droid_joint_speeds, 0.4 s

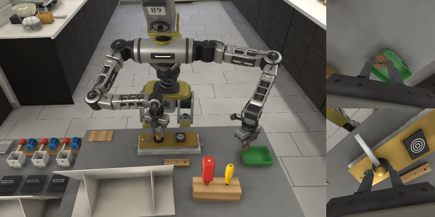R joints 63 20 -84 111 66 -95 105, 329 -14 92, -1 1 -100, 27 96 1, 40. L joints 84 78 -107 104 -97 68 -118, 374 401 73, 0 0 -100, -56 83 0, 38. Torso joints 453. Base. Camera 1195 113 948, -78 -9 -62, -9 100 -3

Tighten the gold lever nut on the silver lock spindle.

[0.19, 0.23, 0.17, 0.46, 0.29, -0.21, 0.19, 0.64, 0.12, -0.08, -0.16, -0.60, 0.27, -0.08, -0.60, 0.74, -0.001, 0.000, 0.000, 0.000]
